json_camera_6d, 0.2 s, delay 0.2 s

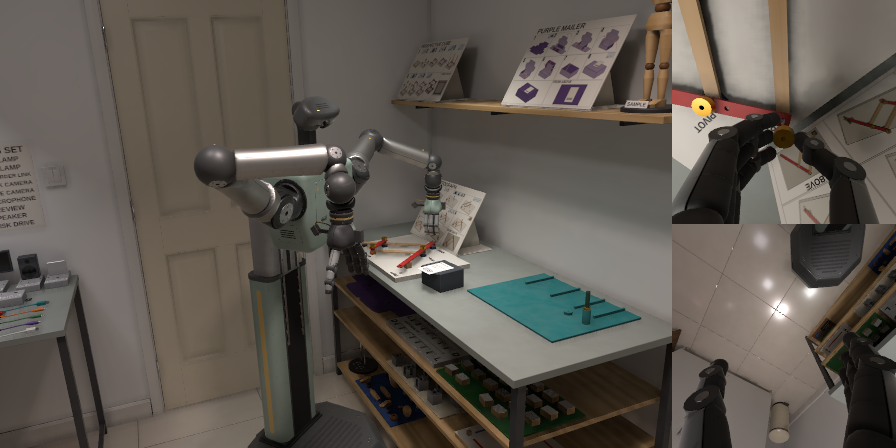R 22 136 1381, 5 96 26, 52 -25 82, 126, tips 0 -75 145, 23 74 147, 0 74 147, -23 74 147. L 432 30 2392, 5 96 27, 40 -26 88, 21, tips 0 20 145, 23 -14 147, 0 -19 147, -23 -15 146. Base. Camera 800, -5 -96 -27
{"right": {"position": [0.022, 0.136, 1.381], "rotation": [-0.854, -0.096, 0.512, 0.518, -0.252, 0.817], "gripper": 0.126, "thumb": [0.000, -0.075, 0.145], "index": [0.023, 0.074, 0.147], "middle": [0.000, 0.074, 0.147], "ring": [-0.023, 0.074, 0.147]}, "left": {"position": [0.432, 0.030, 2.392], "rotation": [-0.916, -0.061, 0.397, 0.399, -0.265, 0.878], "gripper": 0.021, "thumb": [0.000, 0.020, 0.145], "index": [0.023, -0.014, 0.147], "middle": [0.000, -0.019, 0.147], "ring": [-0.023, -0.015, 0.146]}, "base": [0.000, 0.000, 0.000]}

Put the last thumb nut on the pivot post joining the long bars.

{"right": {"position": [0.022, 0.136, 1.381], "rotation": [-0.854, -0.095, 0.512, 0.518, -0.252, 0.817], "gripper": 0.126, "thumb": [0.000, -0.075, 0.145], "index": [0.023, 0.074, 0.147], "middle": [0.000, 0.074, 0.147], "ring": [-0.023, 0.074, 0.147]}, "left": {"position": [0.428, 0.049, 2.396], "rotation": [-0.920, -0.052, 0.389, 0.388, -0.265, 0.883], "gripper": 0.006, "thumb": [0.000, 0.018, 0.145], "index": [0.023, -0.013, 0.147], "middle": [0.000, -0.014, 0.146], "ring": [-0.023, -0.015, 0.146]}, "base": [0.000, 0.000, 0.000]}
